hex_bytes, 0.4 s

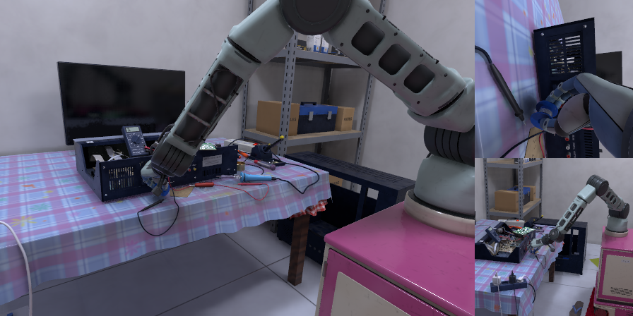R -213 303 783, 13 77 62, -90 -16 40, 22, tips 12 22 104, 20 56 105, 6 57 105, -8 33 49, -18 33 44. Camera 347, 1 26 97, 100 -5 0

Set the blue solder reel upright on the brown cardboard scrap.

58067E88371B82E6D7E878008008008008008008008008008018047F37FE8067F4
